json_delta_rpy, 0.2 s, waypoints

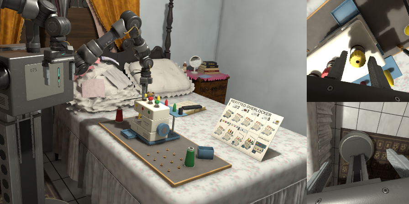R 371 -110 1222, 0 0 -100, 0 -100 0, 110. L 257 663 977, 0 0 -100, -36 93 0, 41. Base. Camera 1323 -886 1529, -51 80 -30, 83 56 7

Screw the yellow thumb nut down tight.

{"right": {"position": {"x": -0.1, "y": 0.0, "z": 0.0}, "rotation": {"roll": 0.0, "pitch": -0.1, "yaw": 0.0}}, "left": {"position": {"x": 0.0, "y": -0.3, "z": 1.1}, "rotation": {"roll": -0.1, "pitch": 0.0, "yaw": 13.5}, "grip": 0.23}, "base": {"forward": 0.1, "left": 0.0, "turn_left": 0.0}}
